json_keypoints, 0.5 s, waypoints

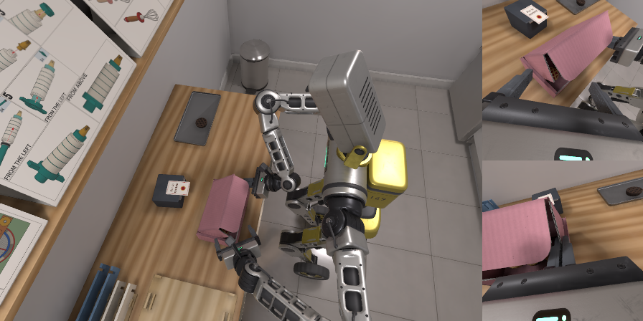R 395 56 915, 90 0 -43, 1 -100 2, 2. L 365 273 963, 43 -63 -64, -83 -56 0, 110. Base. Camera 249 498 1917, 14 -47 -87, -97 -22 -4
{"right": {"points": [286.6, 56.7, 967.0, 394.7, 67.6, 915.0, 394.9, 45.4, 915.4]}, "left": {"points": [313.5, 349.6, 1040.1, 311.3, 236.9, 963.2, 418.8, 309.9, 963.0]}, "base": [0.0, 0.0, 0.000]}

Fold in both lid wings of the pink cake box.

{"right": {"points": [284.1, 56.6, 960.9, 393.6, 68.0, 911.7, 393.7, 44.9, 912.1]}, "left": {"points": [309.5, 356.1, 1064.4, 307.0, 243.5, 987.5, 414.7, 316.3, 987.1]}, "base": [-0.2, 0.0, 0.000]}
